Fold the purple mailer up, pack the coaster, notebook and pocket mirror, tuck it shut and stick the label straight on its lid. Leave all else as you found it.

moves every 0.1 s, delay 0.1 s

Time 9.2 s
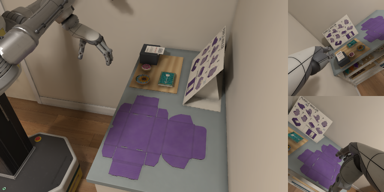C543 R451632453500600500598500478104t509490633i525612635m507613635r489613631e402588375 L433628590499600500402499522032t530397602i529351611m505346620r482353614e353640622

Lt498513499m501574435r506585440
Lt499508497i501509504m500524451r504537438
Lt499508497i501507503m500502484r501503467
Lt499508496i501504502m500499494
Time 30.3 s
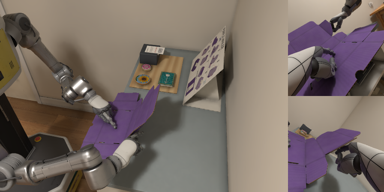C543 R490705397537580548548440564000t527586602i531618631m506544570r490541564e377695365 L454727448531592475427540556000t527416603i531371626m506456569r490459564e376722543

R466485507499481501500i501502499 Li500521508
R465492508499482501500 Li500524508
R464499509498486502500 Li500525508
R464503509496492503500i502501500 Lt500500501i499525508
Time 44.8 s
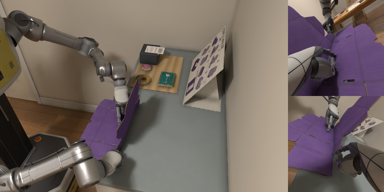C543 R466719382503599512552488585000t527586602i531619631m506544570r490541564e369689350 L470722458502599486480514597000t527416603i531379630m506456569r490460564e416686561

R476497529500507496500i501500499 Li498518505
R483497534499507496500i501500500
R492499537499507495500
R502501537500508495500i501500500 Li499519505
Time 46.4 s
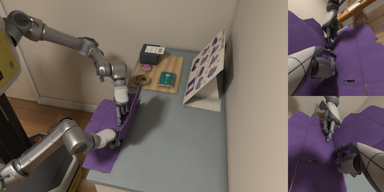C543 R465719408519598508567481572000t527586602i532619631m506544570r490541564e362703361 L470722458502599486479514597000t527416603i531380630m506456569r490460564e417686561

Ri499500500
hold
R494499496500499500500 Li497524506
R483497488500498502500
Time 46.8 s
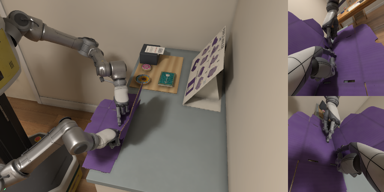C543 R465719408519598508566481572000t527586602i531619631m506544570r490541564e362703361 L470722458502599486479515597000t527416603i531380631m506456569r490460564e417686561

R476493476500495504500
R477489462501492505500i500499500e488484472
R478489463502496504500
R475493477504504501500 Li498524506
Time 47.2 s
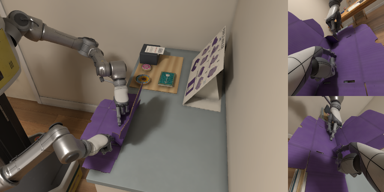C543 R456716397515598510562483577000t527586602i531619631m506544570r490541564e356700353 L470722458502599486479515597000t527416603i531381631m506456569r490460564e417686561

R470497494506511498500
R467499504507515495500
R466501509507516493500 Li497524506
R466503512507516492500
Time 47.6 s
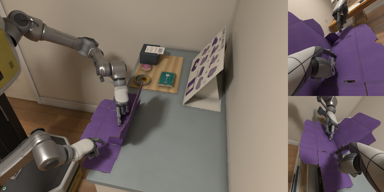C543 R444715394521597515572474565000t527586602i531618631m506544570r490541564e342705350 L470722458502599486479515597000t527416603i531381631m506456569r490460564e416686561

R466506516508515491500e445533537
R466508521508514490500e443533548 Li498525505
R466511525508512488500e439530557
R466513529507511486500
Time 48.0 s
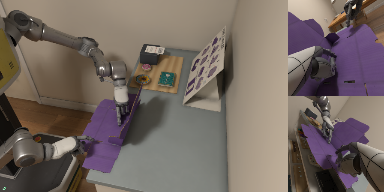C543 R431717401537591520579458545000t527586602i531618631m506544570r490541564e319718364 L470722458502599486479515597000t527416603i531381631m506456569r490460564e417686561

R466516532507511485500
R466517534507510484500
R469518534506509484500
R474522534506509486500e445489547
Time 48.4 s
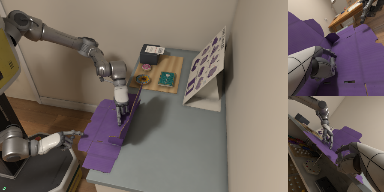C543 R418723413558579522573438529000t527586602i531618631m506544570r490541564e292724391 L470722458502599485479515597000t527416603i531381631m506456569r490460564e417686561

R484529534505508488500e462489532
R496536534504506490500
R509535529502503492500
R519526519501502495500
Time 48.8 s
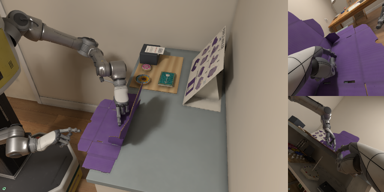C543 R413734426572567519565426517000t527586602i531618631m506544570r490541564e275721407 L470722458503599486479515597000t527416603i531381631m506456569r490460564e417686561

R522514507501501498500
R520505500
R513500498500500500500
hold
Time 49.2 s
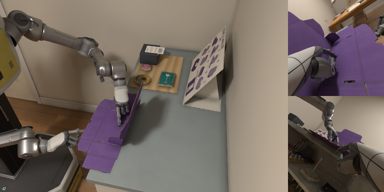C543 R422740429574564519562424516000t527586602i531618631m506544570r490541564e282724411 L470722458502599485479515597000t527416603i531381631m506456569r490460564e417686561

R501499500
hold
hold
R498491500499500502500
R497481500499500505500
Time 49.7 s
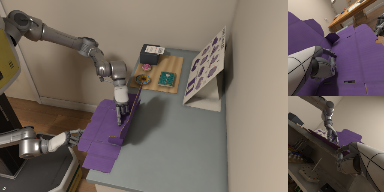C543 R423739429574564519562423516000t527586602i531618631m506544570r490541564e284724411 L470722458502599485479515597000t527416603i531381631m506456569r490460564e417686561

R498471500498500508500
R501465499498500510500e515504515
R507463497497500512500e527508500
R514464495497500512500i501506498e541511483
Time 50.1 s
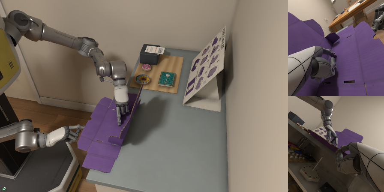C543 R422730429567572517570431518000t527586602i530613633m506544570r490541564e286725417 L470721458503599485479515597000t527416603i531381631m506456569r490460564e417686561

R521469493497500513500i501507498e554512469 Li497524506
R527475492497500514500i501508497e565509457
R529481491496498515500i500509497e571502447
R529486489495496515500i499510497e572494443
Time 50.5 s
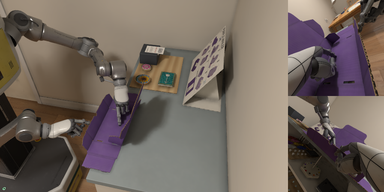C543 R428719426552584514581446521000t527586602i532611634m506544570r490541564e306729406 L470722458503599485479515597000t527416603i530382632m506456569r490460564e417686561

R525491488495493516500i499513496e567488448 Li499523505
R522495488495491516500i498512496 Li500523505
R518498491495491514500i497511496
R514500492495493512500i497508496 Li500522504
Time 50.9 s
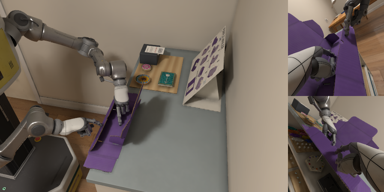C543 R437715422532594512588466533000t527586602i532619631m506544570r490541564e332725385 L471721458503599485479515597000t527416603i529383632m506456569r490460564e416686561

R508500495497496508500i498506497 Li500522504
Ri497504498
R503503499 Li501521505
Ri496502499
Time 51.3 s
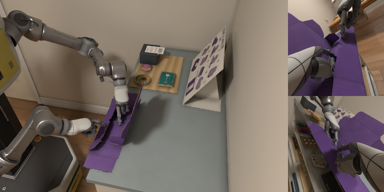C543 R440715420521597510588477541000t527586602i533623629m506544570r490541564e342721379 L471721458503599485479515597000t527416603i529383631m506456569r490460564e416686561

Ri496502499
R504505499i495501500 Li501521505
R504508499 Li502521505
R504510498i495501500
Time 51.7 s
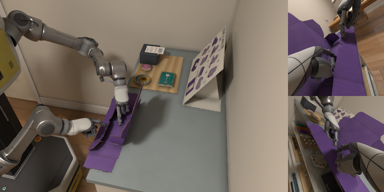C543 R441715420522597510588476541000t527586602i533622629m506544570r490541564e342721379 L471722458503599485479515597000t527416603i530382631m506456569r490460564e416686561

R504511498i495500500
R505510499i495498501
R505510499i494498501
R505511499i494497501
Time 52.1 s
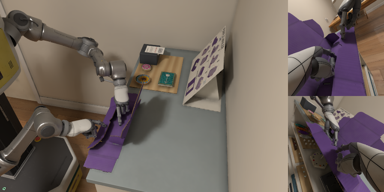C543 R441716420523597511588474541000t527586602i533623629m506544570r490541564e340721379 L471722458503599486478515597000t527416603i530382631m506456569r490460564e417686561

R505512498i494497502
R504511498 Li502520505
R504512498i494496502
R505512499i493496502 Li503520505
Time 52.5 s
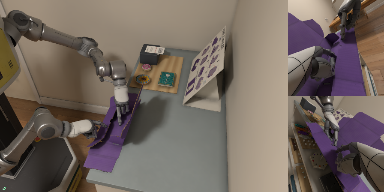C543 R441716420524596512587473541000t527586602i532622630m506544570r490541564e340721379 L470722458503599486478515597000t527416603i530382631m506456569r490460564e417687561

R505513499
Ri493495502
R505514498
hold
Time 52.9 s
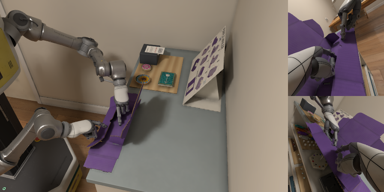C543 R442717420525596513587472541000t527586602i532622630m506544570r490541564e339722379 L470722458503599486478514596000t527416603i531382631m506456569r490460564e417687561

Ri492493502
R506514499i492492503
Ri492491503
Ri492491503
R505515498i492490503 Li503520504
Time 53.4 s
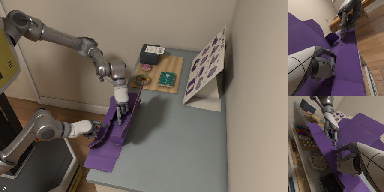C543 R442717420526596513586471541000t527586602i532621630m506544570r490541564e338722379 L470722458503599486478514596000t527416603i531381631m506456569r490460564e417687561

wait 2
R505515498 Li503520505
Ri491490504
R505516498
Ri491490504
Ri491489504
Ri491488505
Ri491487505
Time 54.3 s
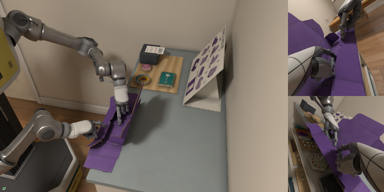C543 R442717420527595513586470541000t527586602i532621630m506544570r490541564e338722379 L470722458503599486478514596000t527416603i531381631m506456569r490460564e417687561

Ri491487505
Ri491488504
hold
hold
hold
Ri491488504
Ri491487504
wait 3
Ri491486504
Li503520506
hold
Ri490485504
R505516497i490484504
Li502520505
Ri491483504
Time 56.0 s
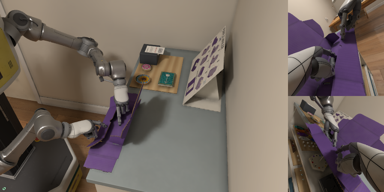C543 R442717421527595514586470541000t527586602i531620630m506544570r490541564e338722379 L470721459503599486478514596000t527416603i532382632m506456569r490460564e417687561

Li502520504
hold
Ri491483504 Li502519504
Ri491482505
hold
Li502518504
Ri491481505
hold
hold
Ri491480505
hold
Ri491480506 Li501518505
Ri491479506
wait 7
Ri491479505
hold
hold
hold
hold
R496510499497505505500i491478505
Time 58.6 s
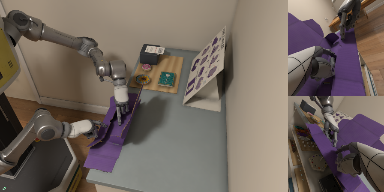C543 R442716421527595514586470541000t527586602i531619631m506544570r490541564e338722379 L470722459503599486478514597000t527416603i531381631m506456569r490460564e417686561

R488504501499508500500
R483502504501510495500
R481504507503511491500i495487502
R478506509504510488500i497498500 Li499518504
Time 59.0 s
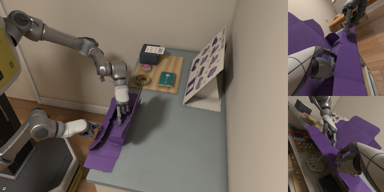C543 R438716422535593513587462533000t527586602i523600636m506544570r490541564e331725383 L471722459503599485479515597000t527416603i533382631m506456569r490460564e417686561

R476508508504508487500i502502500e444507526 Li498518504
R473511503503503489500i503505500e446499502
R473511496501498493500i506512498e455492482
R478508482499493501500i507515496e478486455 Li499518505
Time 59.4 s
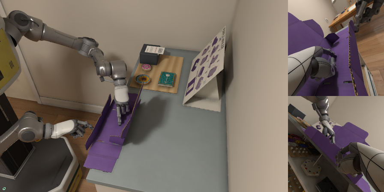C543 R428719424551585514582447524000t527586602i524603636m506544570r490541564e310728392 L471722458502599485479515597000t527416603i532382631m506456569r490460564e417687561

R485503471497490509500i506513496e502479433
R489499465495489513500
R490499465494488514500i501503499
R492499467493487513500 Li499517505
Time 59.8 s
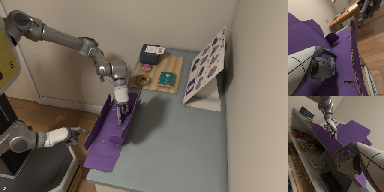C543 R422720413539591516583458537000t527586602i531618631m506544570r490541564e306720370 L471722458503599485479515597000t527416603i532382631m506456569r490460564e417686561

R496500470493486511500
R500502474492486509500
R503503478492486508500
R504503482493487506500
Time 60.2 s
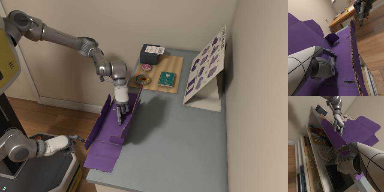C543 R420721401523597511579475556000t527586602i531618631m506544570r490541564e313704344 L471722458503599485479515597000t527416603i531382631m506456569r490460564e416686561

R504501487495490504500 Li499516504
R503501492
R501500497499498501500
hold
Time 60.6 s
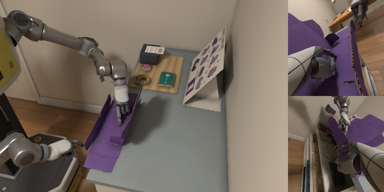C543 R421722396517598508573482566000t527586602i531618631m506544570r490541564e320693335 L471722458503599485479515597000t527416603i531382631m506456569r490460564e416686561

Li499515504
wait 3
R500501501
Li499515504
Li499514504
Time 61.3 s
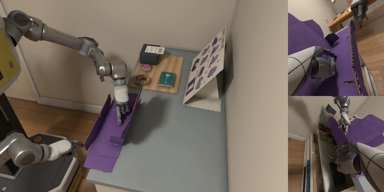C543 R421722397517598508572482567000t527586602i531618631m506544570r490541564e320693334 L470722458503599485479515597000t527416603i531382631m506456569r490460564e416686561

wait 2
R508496495 Li500514504
R517493490
R527492487500497503500
R534493488501495506500
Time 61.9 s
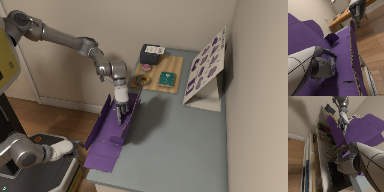C543 R424721395517598508572482567000t527586602i531618631m506544570r490541564e323691333 L470722458503599485479515597000t527416603i531382631m506456569r490460564e416686561

R539493493501492509500
R540494501501491510500e558485504
R538494511502490511500 Li500513504
R533495521502489511500i499502499
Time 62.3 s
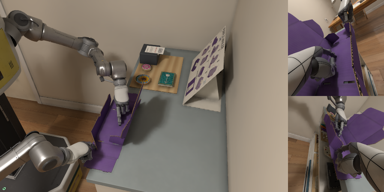C543 R439719392505599510567489574000t527586602i531617631m506544570r490541564e342684332 L471722458503599485479515597000t527416603i531382631m506456569r490460564e416686561

R526495529502488511500
R517497534503488512500
R504499534503490511500
R494501531503492509500i501503499 Li499514504
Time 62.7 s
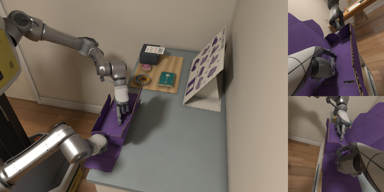C543 R449717402486598513554497584000t527586602i530618631m506544570r490541564e365680340 L471722458503599485479515597000t527416603i531381631m506456569r490460564e416686561

R489501522502495505500
R490501514
R493500506
Ri501500500
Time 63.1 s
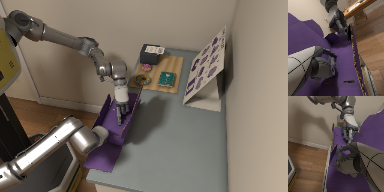C543 R446717412477596514548499588000t527586602i531620630m506544570r490541564e370681344 L470722458503599485479515597000t527416603i531381631m506456569r490460564e416686561

hold
hold
R500500500i501499501
L498509501
L498504500
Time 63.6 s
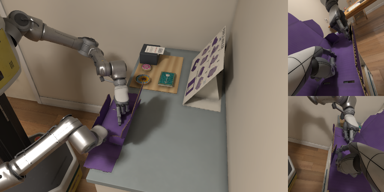C543 R445717413477596514548499588000t527586602i531620631m506544570r490541564e370681343 L470722458503599485479515597000t527416603i531381631m506456569r490460564e416686561

Ri501500500 L499498500505500500500
Ri500501499 L499486506503500500500
R500499499 L499475516501500500500i500511503
R505497490499502497500i500499500 L503473530499500499500i500501500
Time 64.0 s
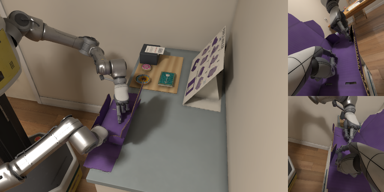C543 R445718412477596514548499588000t527586602i532620631m506544570r490541564e369681343 L471718460502599487479513597000t527416603i531393635m506456569r490460564e417685562

R510494479498505495500i500498501 L508479541i500491498
R506484469497507493500 L513487548499500500500i500489497
R499472467497508491500 L516492550498500500500i500491497
R497465479497507489500 L518496549498501500500
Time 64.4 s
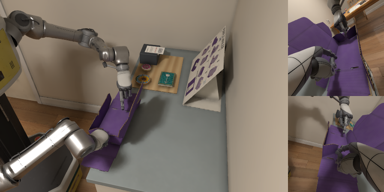C543 R448713403485598513554497584000t527586602i531618631m506544570r490541564e367679340 L475711476503599485479515597000t527416603i531385632m506456569r490460564e415678574

R501466497496505489500 L521499546499502500500
R510474519495502490500 L529504540500504500500
R518483535495500492500 L537510532500507500500
R522497545497499495500 L542514518501509500500
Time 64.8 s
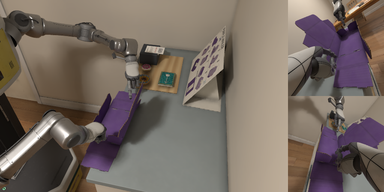C543 R451701404501600508558494581000t527586602i532618631m506544570r490541564e364675336 L485711494503598483483518597000t527416603i531382631m506456569r490460564e412673581

R521509546 L543514505502508500500
R517521541 L538512485503507501500
R512529533 L529510470504506503500
R505536520 L516508464504503504500
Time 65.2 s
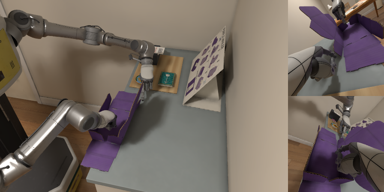C543 R460706421503600505557494582000t527586602i532618631m506544570r490541564e376679347 L501717494499599484494516598000t527416603i531382631m506456569r490460564e423671567

R501538509 L506506468504501504500
R497531502 L499503481
R496521499 L498500492
R497514498500500499500
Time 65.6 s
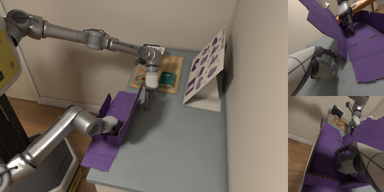C543 R461720425503600506557494582000t527586602i532619631m506544570r490541564e375686352 L504720484494599488496512599000t527416603i531382631m506456569r490460564e431669552

R497513497
R498512498i499498501
hold
Ri499494502
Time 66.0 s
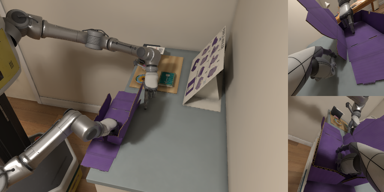C543 R460721424506599509557490581000t527586602i532624629m506544570r490541564e373688352 L504719483494599488496512599000t527416603i531382631m506456569r490460564e431669552

hold
Ri498492503 L499500502
Ri498494503 L495499508500501501500
Ri498493503 L490499515500503500500
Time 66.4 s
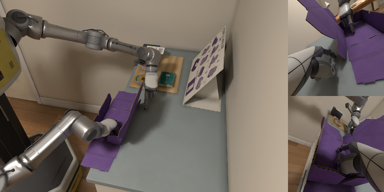C543 R460721424506599509557489581000t527586602i532623629m506544570r490541564e372688352 L504720484494599488496512599000t527416603i531382631m506456569r490460564e431669552

L481498519500501499500
Ri498491503 L472497518499498498500e480507539
Ri498491504 L466495513499496498500
L464494506499496497500
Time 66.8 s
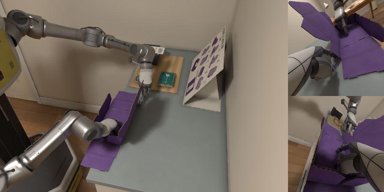C543 R461721425506599509557489582000t527586602i532623629m506544570r490541564e372688352 L495719491496599488496512599000t527416603i531382631m506456569r490460564e425671563

L465494496499495497500i501500500
Ri498489504 L467494487498494496500
Ri498488504 L470496479498493496500
Ri497487505 L475498474498493496500
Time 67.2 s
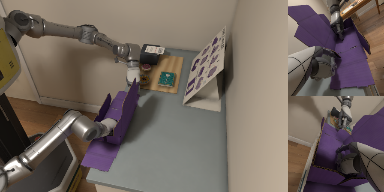C543 R460721425506599510557489581000t527586602i532622630m506544570r490541564e372688352 L482716488503599487488514598000t527416603i530383631m506456569r490460564e416674576

L483500469497493496500i501498499
Ri498487505 L491502466497493495500
Ri498486505 L500504467498494496500i501497499
L507505472499495497500
